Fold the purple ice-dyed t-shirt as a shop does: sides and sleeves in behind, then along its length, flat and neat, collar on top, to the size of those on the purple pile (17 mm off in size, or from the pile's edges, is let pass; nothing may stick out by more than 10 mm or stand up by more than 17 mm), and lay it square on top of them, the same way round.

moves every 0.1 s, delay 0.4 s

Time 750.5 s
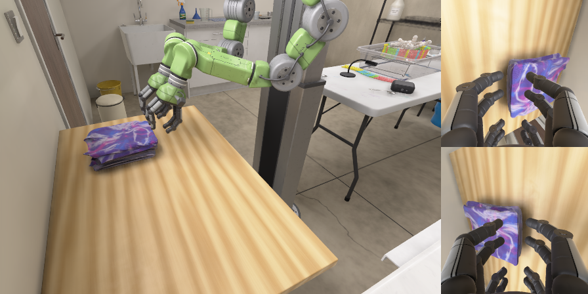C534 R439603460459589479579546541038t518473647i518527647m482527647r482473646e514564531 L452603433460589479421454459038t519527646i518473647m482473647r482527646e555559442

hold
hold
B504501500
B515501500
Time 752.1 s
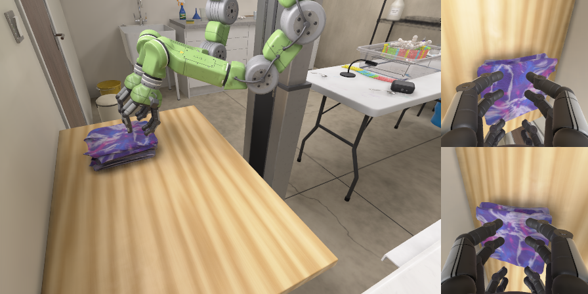C534 R423601452462591480580543542038t518473647i518527647m482527647r482473646e496564520 L437601425463591481419458458038t519527646i518473647m482473647r482527646e536558434

hold
hold
hold
R497498498i500499500 L497498498
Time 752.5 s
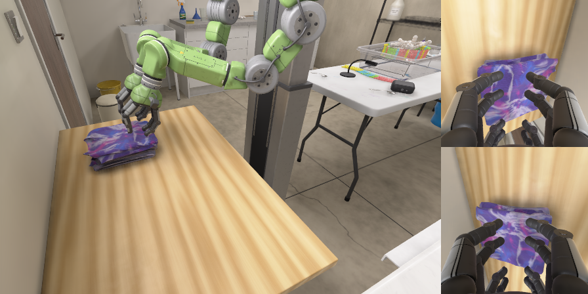C534 R422602451463591481581542542038t518473647i518527647m482527647r482473646e496564520 L436602425463591481419458458038t519527646i518473647m482473647r482527646e536558434

R490498496m500499500 L491498495i500501500
R487497494t500501500r500501500 L487497493t500497499i500506499m500506499r500495499
R487496493500500499500i500498500r500502500 L487497493500500499500t500498500i500502500m500502500r500499500
R487495493t500504499i500494499m500494499r500505499 L487495493t500496500i500506499m500507499r500494499
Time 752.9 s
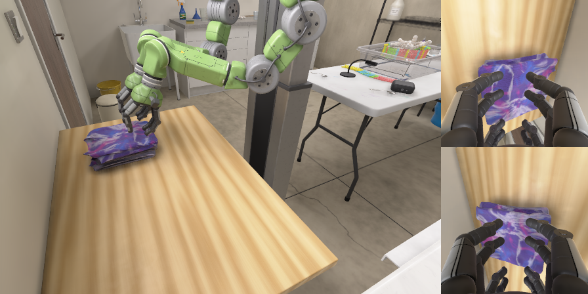C534 R423602452463591480580542542038t518473647i518527647m482527647r482473646e496564520 L437602425463591481419458458038t519527646i518473647m482473647r482527646e536558434

R486494494t500502500i500498500m500498500r500501500 L487494493t500500501i500499501m500500501r500500501
R485494493t500503499i500496499m500495499r500504499 L486494492500500500500t500499500i500503500m500504500r500497500
R484495492501500500500t500506499i500491498m500491498r500509498 L484495491i500499500m500499500r500501500
R482495491t500501500i500498500m500499500r500501500 L482495490501500499500m500499500r500500501
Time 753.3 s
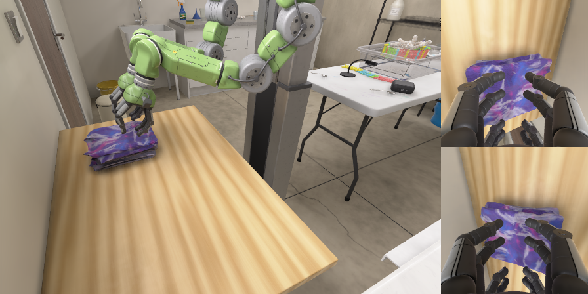C534 R417601449464591481581541542036t518474647i518526647m482526647r482474646e492564516 L431601422464591481419459458032t519525646i518476646m482476646r482524646e531557434

R481496491500500499500t500503500i500495499m500495499r500504500 L482495490t500499500m500499500
R481496491500500499500t500498501i500504501m500505501r500496502 L482496489t500497500i500505499m500505499r500495499
R481496491i500502501m500502501r500498501 L482497490500500500500t500499500i500501500m500501500r500498499
R481496491500500500500t500499501i500503501m500503501r500498501 L482496490t500497499i500505499m500505499r500494498
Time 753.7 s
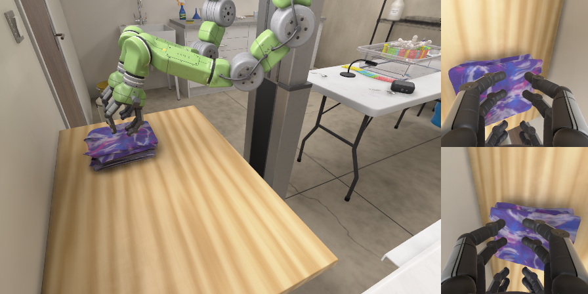C534 R410599446464591481581541542024t518479646i518519645m482519645r482480645e486562511 L425599418464591481419459458030t519523646i518478646m482478646r482523646e524556433

R481497492 L482497490t500493498i500510497m500510497r500489497
R481498492500500500500t500504499i500495499m500495499r500506499 L482498490500500500500t500499500i500501500m500501500r500499500
R482499491t500502500i500499500m500499500r500502500 L482499490500500499500t500496500i500506499m500506499r500495499
R482499491500500499500t500504499i500495499m500495499r500505499 L482499490t500503502i500495502m500495502r500506502
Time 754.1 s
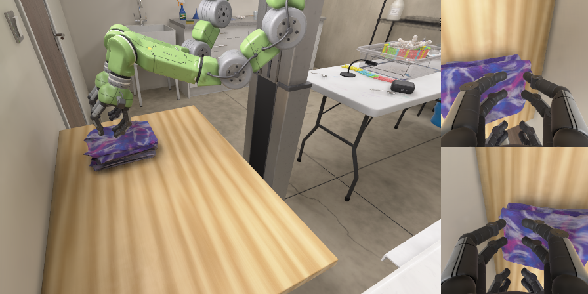C534 R402597441465592482582539542026t518478646i518520646m482521646r482478646e479560505 L417598414465592482418461458026t519522646i518480646m482480646r482520646e515554432

R483499492t500500501i500501501m500500501r500500501 L483499491t500501501i500497502r500504502
R484499492 L485500492501500500500r500504502
R485500493501500500500t500499500i500501500m500501500r500500501 L486500492i500499500m500499500r500501500
R486500493t500501500 L487500492500500500500t500499500i500500501r500499500
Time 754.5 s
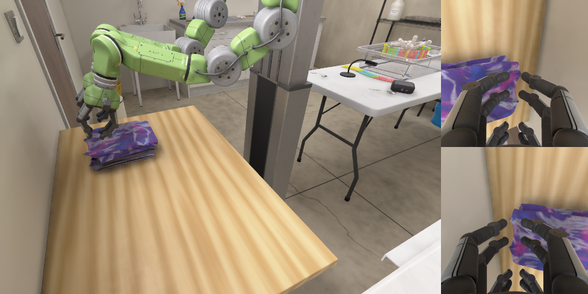C534 R394597438466592482582539542022t518481646i518519646m482519646r482481646e473557500 L409597409466592482418462458017t519518646i518485645m482485645r482515645e507551430

R488500494500500500500i500499500m500499500 L488500493t499500500i500501500m500499500
R490500495 L489499494500500500500t500496499i500506499m500505499r500495499
R491499496 L491499495t500499500i500501499m500500501r500499500
R495499498500500500500 Li500499500
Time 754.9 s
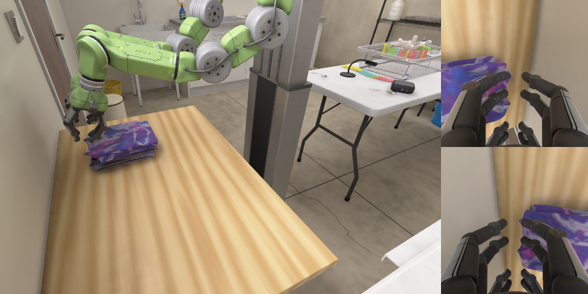C534 R387597434467593483582538543022t518481647i518519646m482518646r482481647e466554495 L402598405467593483418463457022t519519646i518482646m482481646r482519646e500548428

Lr500502501
hold
hold
R502499504500500499500i500501500m500501500r500499500 L504499498501500499500t500501500r500501500
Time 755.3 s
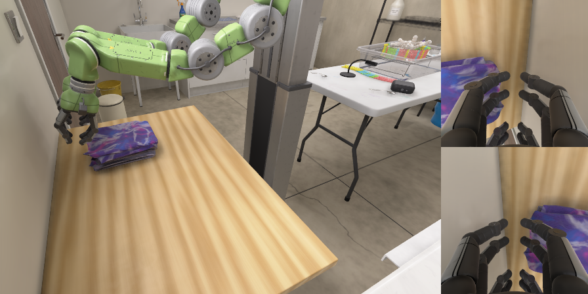C534 R382598432467593483582537543020t518482647i518518647m482518647r482482647e462551492 L397598403467593483418463457017t518517646i518484646m482483646r482516646e495545426

R501499507499500498500t500499500 L507500496502500499500t500502500i500499500m500499500r500502500
R501500510499499497500 L509500495503500499500
R502500512499499496500t500498500i500502500m500502500r500498500 L511500495504501499500t500502500i500498500m500498500r500502500
R503500513499500496500 L512500495504501498500
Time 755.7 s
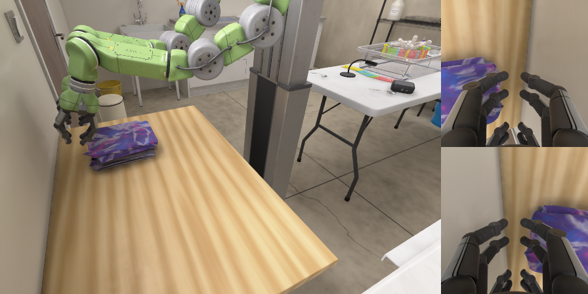C534 R382598432467593483582537543020t518482647i518518647m482518647r482482647e462551492 L397598403467593483418463457020t518517646i518482647m482482647r482518647e494545426

R503500514499500496500t500498500i500502500m500502500 L513501494504501498500t500502500i500498500m500498500r500502500
R504502515499499495500 L514501494504500498500
R504502515499499495500t500498500i500502500m500502500r500498500 L515502494504500498500t500502500i500498500m500498500r500502500
R504503515499500495500 L515503494505501498500
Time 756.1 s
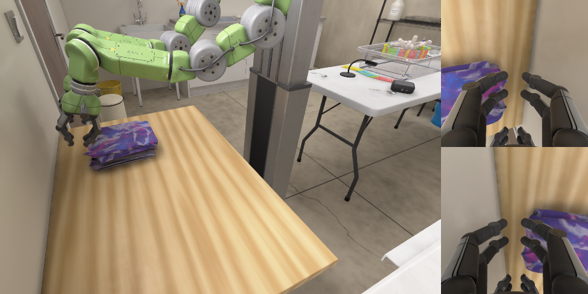C534 R383598436472594481584534543023t518480647i518519647m482519647r482481647e461551494 L401598401469594488417467456023t518520646i518481647m482481647r482520647e496546425

R505503515499500495500t500498500i500502500m500502500r500498500 L516504494505501498500t500502500i500498500m500498500r500502500
R506505516499499494500m500502500r500498500 L516505494505501497500i500498500
R506505516499499494500t500498500i500502500m500502500 L516505495505501497500t500502500i500497500m500497500r500502500
R506506515499499494500i500502500m500502500r500498500 L516506495506501497500i500498500
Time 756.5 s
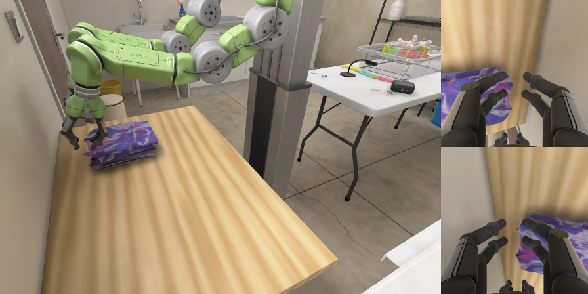C534 R384599442478595480586529543027t518478647i518521647m482521647r482479647e461552497 L407599398471596493416471455027t518522646i518479647m482479647r482521647e499547423

R507507514499499494500t500498500i500502500m500502500 L516507496506500498500t500502500i500498500m500497500r500503500
R507509513499499494500t500498500i500502500m500502500r500498500 L515508497505500498500
R507509513499499494500i500502500m500502500 L515509497505501497500t500502500i500498500m500498500r500503500
R506510512499499494500t500498500i500502500m500502500r500497500 L513509497506501497500t500502500i500498500
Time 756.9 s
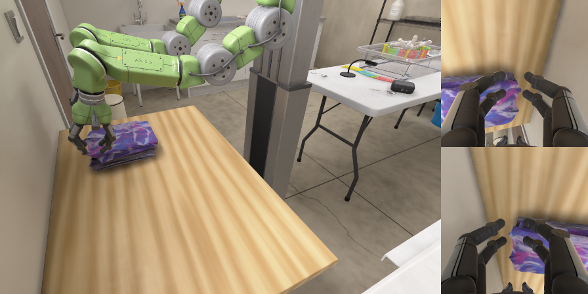C534 R386601448486597478587522543031t518476647i518523647m482523647r482477647e461553500 L413601396475597501414478454031t518524646i518476647m482476647r482523647e502547421

R506511510499500494500i500502500m500502500 L512510498506501497500t500502500i500497500m500498500r500502500
R505511509498500495500t500498500i500502500m500502500 L511512499505500498500t500502500
R505511507498499495500m500502500r500498500 L509512499505501498500t500502500i500498500m500498500r500502500
R505512507499499495500t500498500i500502500m500502500 L508512499505501498500
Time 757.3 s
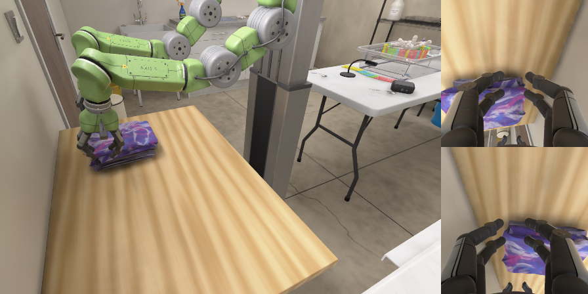C534 R389605453495597476588515544035t518474647i518525647m482525647r482475647e461553503 L419605395478597509413485453035t518526646i518475647m482474647r482526647e504548419

R505512505499500495500r500498500 L507511500505501498500t500502500i500498500m500498500r500502500
R504512504499500495500t500498500i500502500m500502500 L506512501504500498500
R503511503499499496500r500498500 L505512501504500498500t500502500i500498500m500498500r500502500
R502511502499499496500t500498500i500502500m500502500 L503511500504500498500
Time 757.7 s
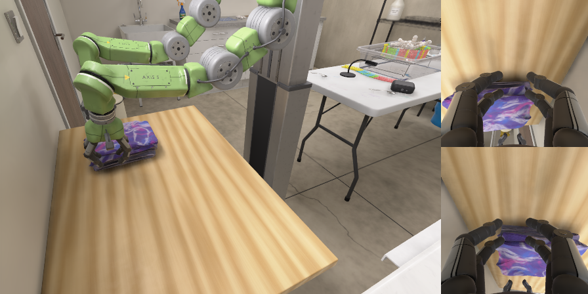C534 R391610457503597474589509545039t518472647i518527647m482528647r482473647e460554505 L423610395481597517412491453040t518528647i518472647m482472647r482528647e505549417

R502510501499499496500r500498500 L503511501503501498500
R502509500499500497500r500499500 L501508501503501499500i500499500
R502508500500500498500r500499500 L501508501
R501504500500500499500r500499500 L501504500501500500500
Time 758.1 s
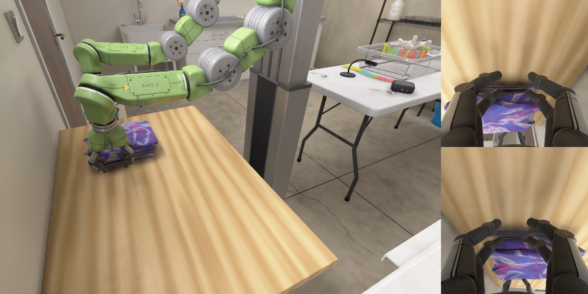C534 R392615458510596473589504546043t518470647i518529647m482529647r482471647e458553505 L425615395484596523412497453044t518530647i518470647m482470647r482530647e504549415

Rr500499500
R501499501r500500499
hold
hold
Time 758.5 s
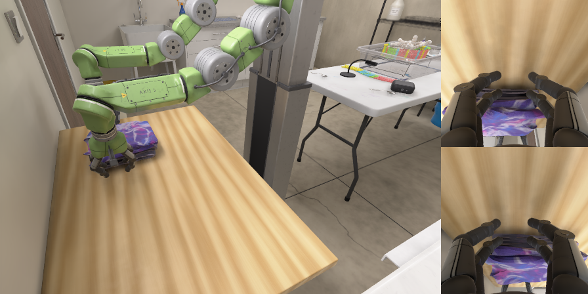C534 R392619458514595473589500546045t518469647i518530647m482530647r482470647e455552505 L425619395486595527411500454045t518531647i518469647m482470647r482530647e502548414

hold
R500499500
hold
hold
hold
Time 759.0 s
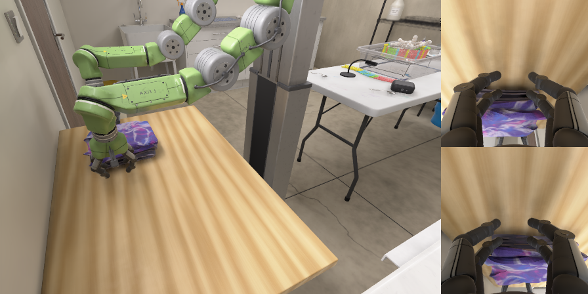C534 R393619458514595473589500546045t518469647i518530647m482530647r482470646e455552505 L425619395486595527411500454045t518531647i518469647m482470647r482530647e502549414

R502499499 L500499502
R502499498 L499499504
R503499497 L498499505
R503499496 L498499506
R503499496 L498499506
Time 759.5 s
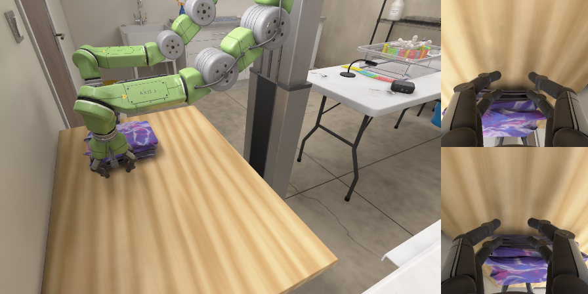C534 R392619458514595473589500546045t518469647i518530647m482530647r482470646e455552505 L425619395486595527411500454045t518531647i518469647m482470647r482530647e502549414

R503499496 L499499505
R503498497 L499499505
R503498497 L499498505
R503498497 L499498505
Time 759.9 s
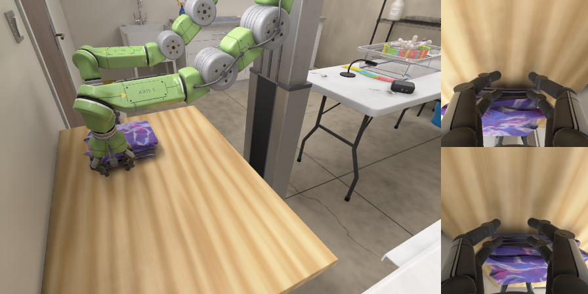C534 R393619456514595473589500546045t518469647i518530647m482530647r482470646e455552504 L424619397486595527411500454045t518531647i518469647m482470647r482530647e502548414

R503498496 L499497504
R503497496 L499497504
R503497496 L499497505
R503497497 L499498505
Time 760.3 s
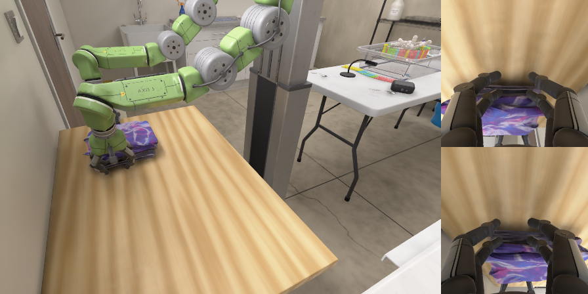C534 R394619455514595473589500546045t518469647i518530647m482530647r482470646e456552504 L423619399486595527411500454045t518531647i518469647m482470647r482530647e502548415

R503498498 L499498505
R503498498 L499498504
R503498498 L499498504
R502498498 L499497504m500499499
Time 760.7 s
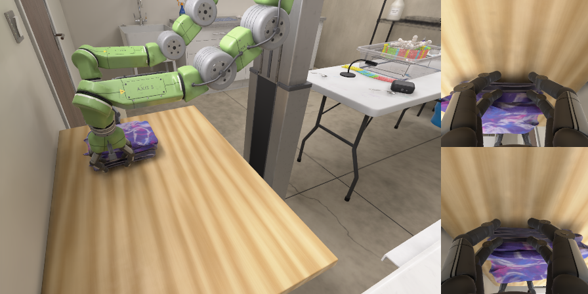C534 R395618453514595473589500546045t518469647i518530647m482530647r482470646e456552503 L422618401486595527411500454045t518531647i518469647m482470647r482530647e501548415

R502498498 L500498504r500501499
L500498503
hold
hold
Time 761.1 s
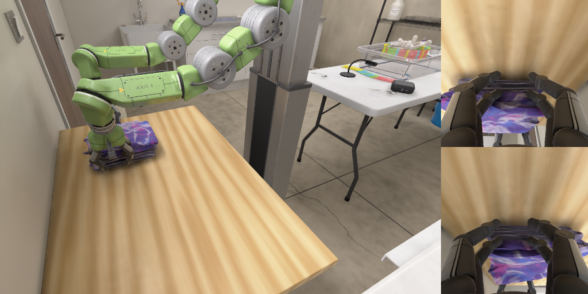C534 R396617452514595473589500546045t518469647i518530647m482530647r482470646e457552503 L422618402486595527411500454045t518531647i518469647m482470647r482531647e501548416

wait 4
R501498501 L501499500
R500498502 L502498499
R499498503 L503498497
R499498504 L503498496
R499498504 L503498496
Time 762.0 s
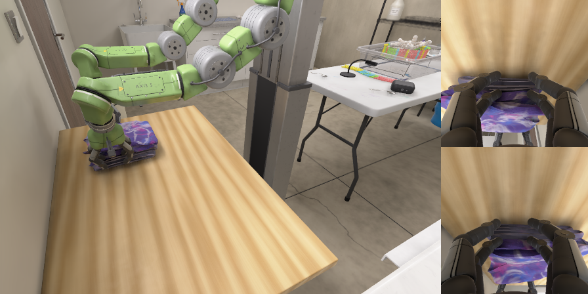C534 R396617452514595473589500546045t518469647i518530647m482530647r482470646e457552503 L421617403486595527411500454045t518531647i518469647m482469646r482531646e501548416

R499498505 L504498495
R498498506 L504499495
R498498506 L504499495
R498498506 L504498495
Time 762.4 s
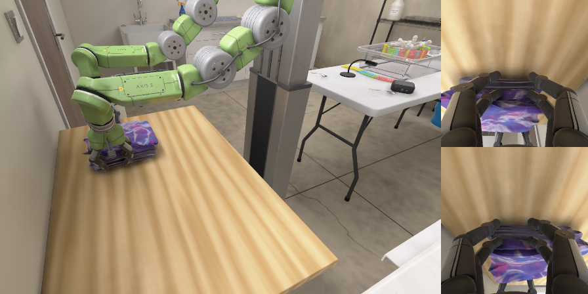C534 R395617453514595473589500546045t518469647i518530647m482530647r482470646e456552503 L422617402486595527411500454045t518531647i518469647m482469646r482531646e501548416

R499498505 L504498495
R499499505 L504498495
R499499504 L503498496
R499498504 L502498497
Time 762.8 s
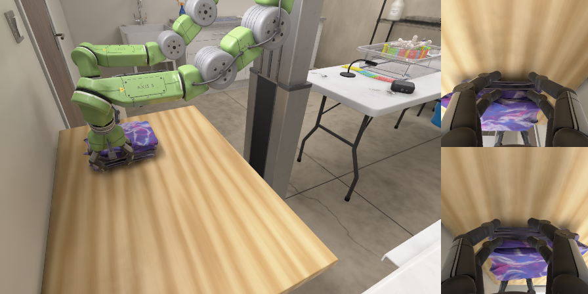C534 R394616455514595472589500546045t518469647i518530647m482530647r482470646e456552504 L423617400486595527411500454045t518531647i518469647m482469646r482531646e502548415

hold
L501499499
hold
hold
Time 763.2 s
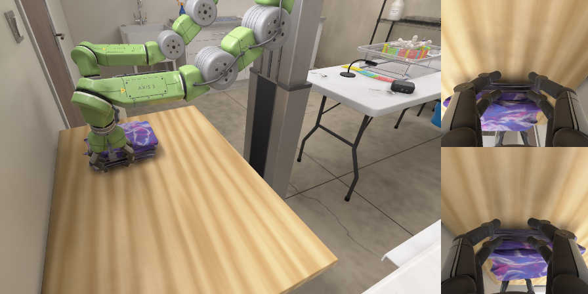C534 R393616456514595472589500546045t518469647i518530647m482530647r482470646e456552504 L424616398486595527411500454045t518531647i518469647m482469646r482531646e502548415

R501495500501500500500 L502495501
R501491500502500501500 L501491501498500499500
R502488500502500501500 L501488501497500498500
R502488500503500501500 L500487502497500498500
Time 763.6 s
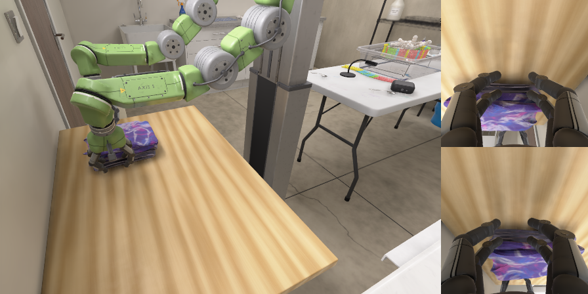C534 R393616457514595473589500546045t518469647i518530647m482530647r482470646e455552505 L424616397486595527411500454045t518531647i518469647m482469646r482531646e502548414

R501486498503500502500 L500487503497500499500
R502487496503500502500 L498487504497500499500
R503487495504500502500 L498487505496500498500
R504488494504500502500 L497487506496500498500
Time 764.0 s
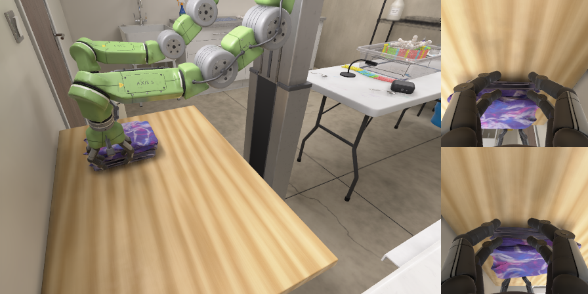C534 R393612457513596475589500546045t518469647i518530647m482530647r482470646e456552504 L424612397488596525411501454045t518531647i518469647m482469646r482531646e502547415

R504488492504500502500 L497489508496500498500
R504489491504500502500 L496489509496500498500
R505490490505500502500 L495490510496500497500
R506491489505500502500 L494491511496500498500
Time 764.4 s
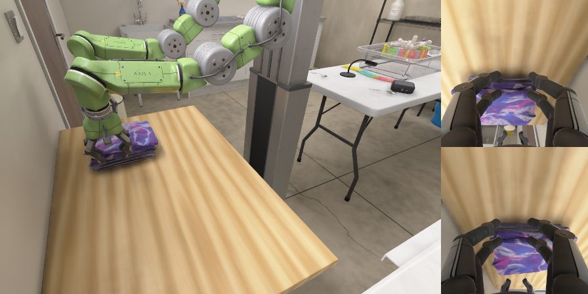C534 R393607455510597480589500546045t518469647i518530647m482530647r482470646e457551503 L423607399490598520411500454045t518531647i518469647m482469646r482531646e501546416

R506493488504500502500 L494493511495500498500
R506494489504500502500 L495495512495500498500
R506495488504500502500 L494495513496500498500
R506496488504500502500 L494496512496500498500
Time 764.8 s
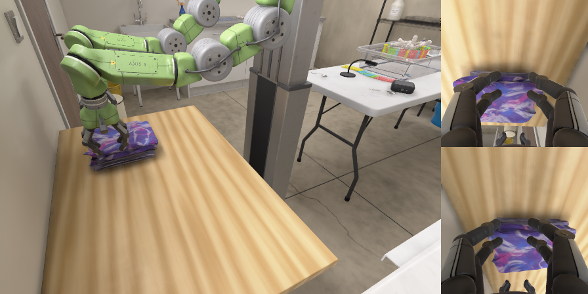C534 R395603452507599486589500546045t518469647i518530647m482530647r482470646e457550499 L421603402493599514411501454045t518531647i518469647m482469646r482531646e499544419

R506498489504500502500 L495498511496500498500
R506499490504499502500 L496499511497500498500
R506499491503499502500 L496499510497500498500
R505499492503500502500 L496499509497500499500
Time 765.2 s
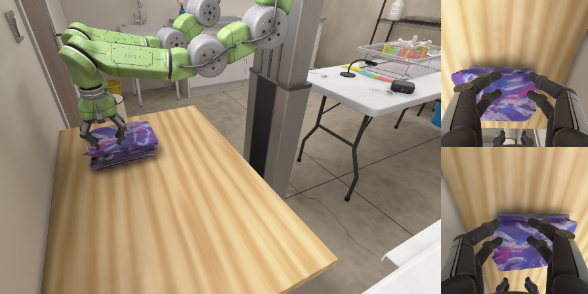C534 R397601447504600492589500546045t518469647i518530647m482530647r482470646e458548496 L418601407496600508411500454045t518531647i518469647m482469646r482531646e496542421

R504499493 L497499508497500499500
R504499494502500501500 L498500506498500499500
R503500497 L500500504
hold
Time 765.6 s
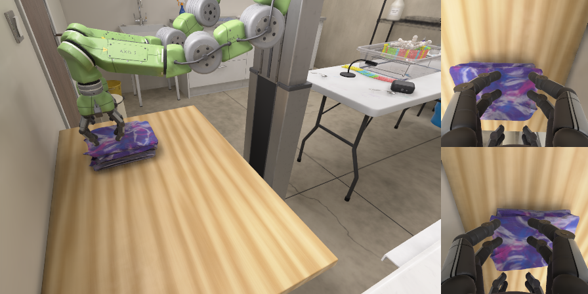C534 R399601443501600497589500546045t518469647i518530647m482530647r482470646e459547492 L416601411499600503411501454045t518531647i518469647m482469646r482531646e493540424

hold
hold
L501502500503500502500
L501504499506500503500
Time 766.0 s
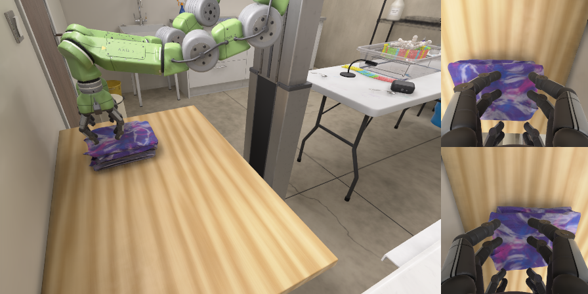C534 R400601441500600500589500546045t518469647i518530647m482530647r482470646e459547490 L415601413501600500411501454045t518531647i518469647m482469646r482531646e491539425

L501507499508500504500
L501507499510500505500
L502507498510500505500
L501506499508500505500
L501507500
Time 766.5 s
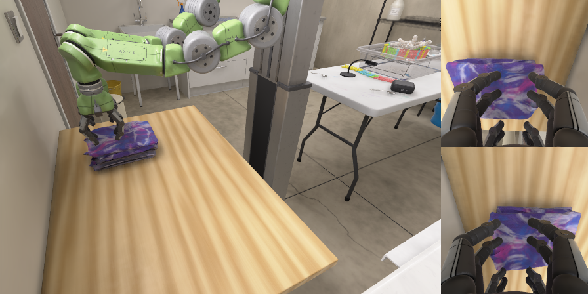C534 R400601441500600500589500546045t518469647i518530647m482530647r482470646e459547490 L415602413498600504411501454045t518531647i518469647m482469646r482531646e492540424

L502509501
L501509501
L501509501
L501508500
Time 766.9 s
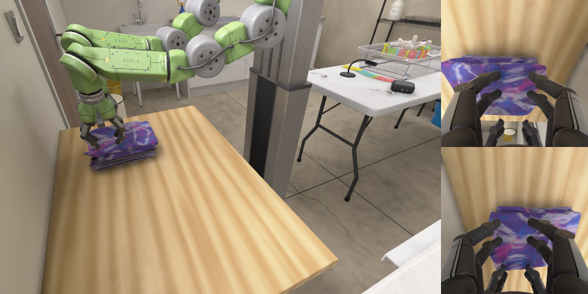C534 R400601440500600500589500546045t518469647i518530647m482530647r482470646e459547490 L415605412492598517411500454045t518531647i518469647m482469646r482531646e495543422

L501507500
L501507501
L501507501
L501506501
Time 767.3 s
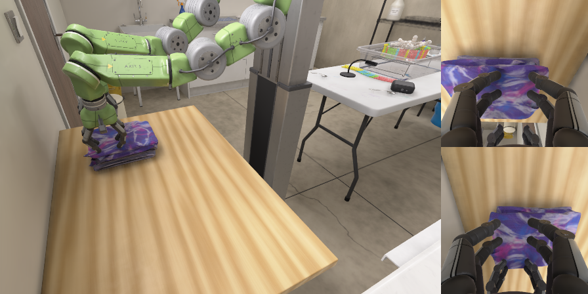C534 R400601441500600500589500546045t518469647i518530647m482530647r482470646e459547490 L415609413491598518411500454045t518531647i518469647m482469646r482531646e495544421

L501505501
L501505501t500501500
L501505501501500500500
L501505501
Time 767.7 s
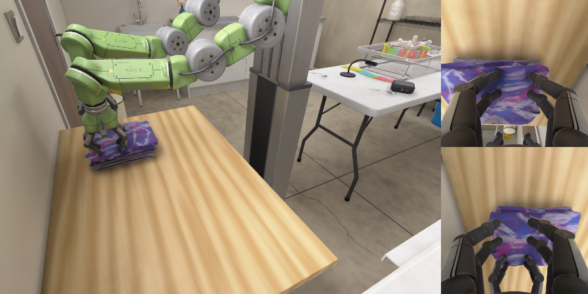C534 R400601441500600500589500546045t518469647i518530647m482530647r482470646e459547490 L415613413491598518411500454045t518530646i518469647m482469646r482531646e495545421

L501505501
Lt500502501
hold
Lt500503501
